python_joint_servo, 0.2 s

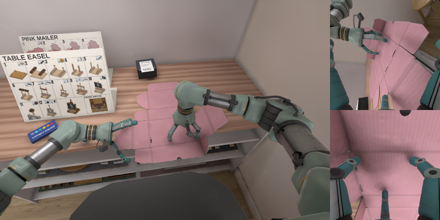R joints 62 31 -78 98 102 -110 39, 485 -142 803, 0 0 -100, 50 87 0, 119, tips 0 -68 146, 59 34 146, -58 34 147. L joints 36 39 -54 84 144 -64 -21, 474 69 838, 0 -96 -29, -76 19 -62, 142, tips 0 108 127, 95 -55 129, -96 -55 129. Torso joints 373. Base. Head -8 49. Camera 104 -10 1404, 65 -9 -75, -14 -99 0
right.servo_j([1.091, 0.542, -1.355, 1.702, 1.782, -1.923, 0.688])
right.gripper.move(0.119)
right.move_thumb(0.000, -0.068, 0.146)
right.move_index(0.059, 0.034, 0.146)
right.move_middle(-0.058, 0.034, 0.147)
left.servo_j([0.635, 0.682, -0.949, 1.459, 2.511, -1.125, -0.365])
left.gripper.move(0.142)
left.move_thumb(0.000, 0.108, 0.127)
left.move_index(0.095, -0.055, 0.129)
left.move_middle(-0.096, -0.055, 0.129)
torso.move(0.373)
base.move(0.000, 0.000, 0.000)
head.move(-0.139, 0.849)

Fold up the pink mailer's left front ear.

right.servo_j([1.063, 0.534, -1.352, 1.679, 1.744, -1.900, 0.660])
right.gripper.move(0.120)
right.move_thumb(0.000, -0.068, 0.147)
right.move_index(0.058, 0.034, 0.147)
right.move_middle(-0.059, 0.034, 0.147)
left.servo_j([0.608, 0.621, -0.923, 1.412, 2.530, -1.129, -0.426])
left.move_thumb(0.000, 0.109, 0.127)
left.move_index(0.096, -0.055, 0.129)
